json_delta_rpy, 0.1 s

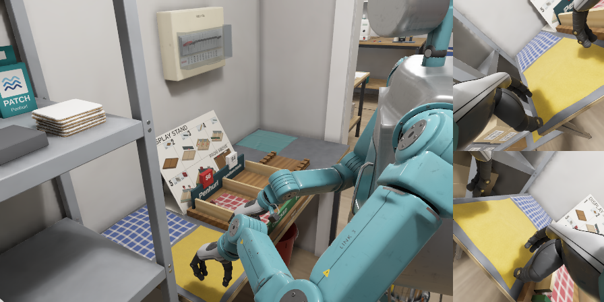R 432 -23 68, 1 0 -100, 100 -6 1, 50, tips 15 14 124, 21 79 126, 4 79 125. L 457 164 70, 1 0 -100, -99 13 -1, 50, tips 15 -14 124, 21 -79 126, 4 -79 125. Base. Camera 156 763 742, 35 -84 -42, -93 -37 -4

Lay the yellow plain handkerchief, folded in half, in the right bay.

{"right": {"position": {"x": -1.6, "y": -0.7, "z": -8.7}, "rotation": {"roll": -0.3, "pitch": -0.3, "yaw": -1.7}}, "left": {"position": {"x": 4.2, "y": -1.6, "z": -8.9}, "rotation": {"roll": 0.0, "pitch": -0.3, "yaw": -1.3}}}
